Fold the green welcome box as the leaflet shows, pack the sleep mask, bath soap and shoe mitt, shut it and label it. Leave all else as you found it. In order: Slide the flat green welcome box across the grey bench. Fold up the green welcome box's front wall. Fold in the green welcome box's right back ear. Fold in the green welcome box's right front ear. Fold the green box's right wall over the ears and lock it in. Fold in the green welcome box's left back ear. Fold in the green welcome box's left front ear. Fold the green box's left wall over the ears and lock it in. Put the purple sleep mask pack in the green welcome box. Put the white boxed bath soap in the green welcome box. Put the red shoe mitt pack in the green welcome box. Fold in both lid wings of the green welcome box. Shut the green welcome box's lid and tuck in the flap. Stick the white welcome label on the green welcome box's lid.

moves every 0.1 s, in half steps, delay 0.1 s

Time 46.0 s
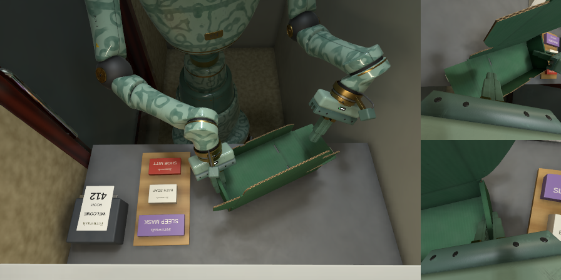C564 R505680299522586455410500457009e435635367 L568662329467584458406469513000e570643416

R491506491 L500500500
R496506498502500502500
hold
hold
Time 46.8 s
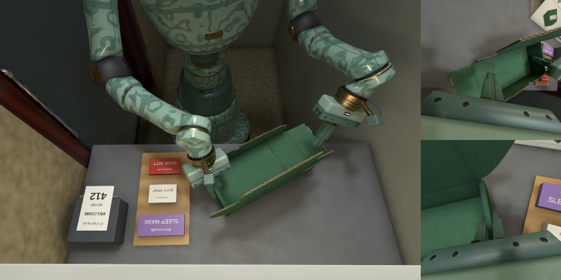C564 R503680296524586455412500453009e434634366 L570663325462582456409460504000e571642414

L524528436510466541500
L519538442509468535500
L507550463506480523500
L495558484503492508500
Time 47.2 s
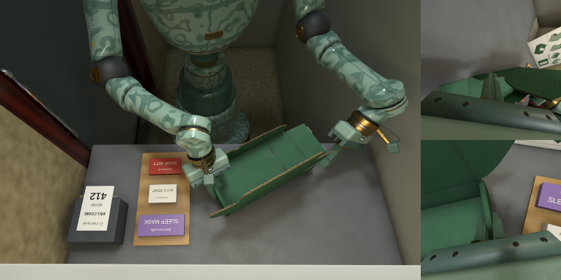C564 R503680296524586455412500453009e434634366 L574671312451573452425437480000e573634405

L486554505502494500500
L476542522504492498500
L468524539508490497500
L462510547511490495500
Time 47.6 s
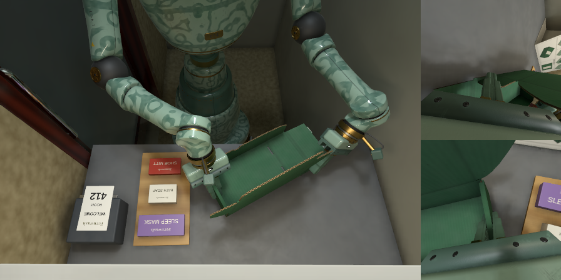C564 R503680296524586455412500453009e434634366 L570681314453574452428436474000e571636406

L454504544513494485500e454534538
L448504537516496475500
L440502519519496470500
L438500496519496466500
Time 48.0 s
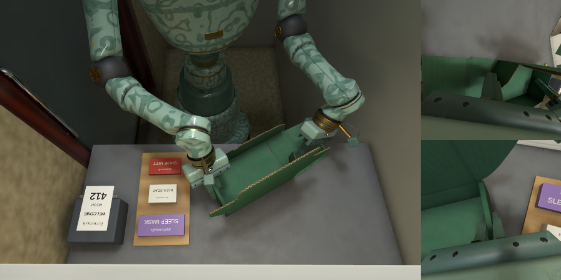C564 R503680296524586456412500453009e434634366 L560682323466584458421450464000e561644414

L444498477515496465500
L451496463511496471500
L468496451505498484500
L485496446
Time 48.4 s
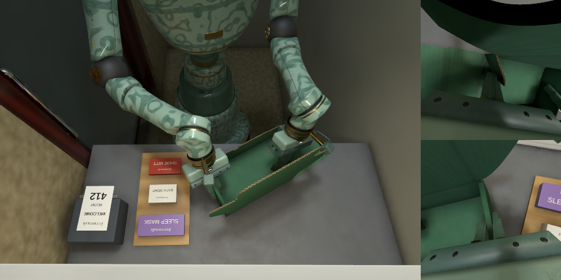C564 R503680296524586456412500453009e434634366 L549682317488594467414474457000e553640408

L500498460
L506496476498500500500
L502490500500500500500
L496480520504500500500
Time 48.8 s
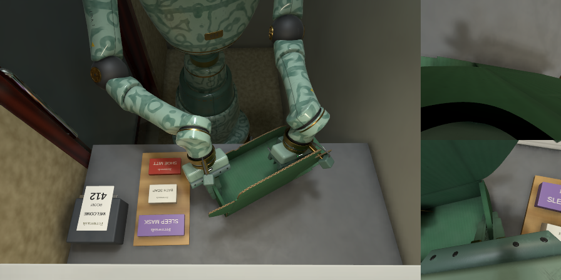C564 R503680296523587456411500454009e434634366 L548681309489594467413475457000e553633400

L496462542508500501500
L498444560512500501500e480520522
L505440577516500501500e493522528
L510446589516502501500e501524532
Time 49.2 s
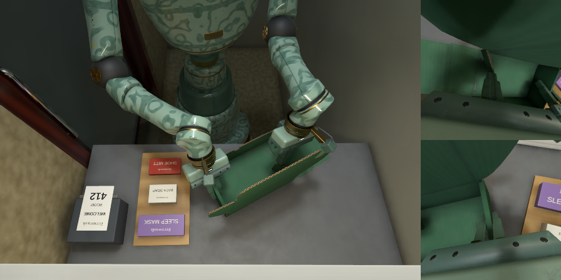C564 R503680296523587456411500454009e434634366 L548671320488596473414477455000e550636403

L511470601514502503500e504534547
L508496609514502503500e504542561
L506512607514502505500e512540567
L505522595512502505500e528534567
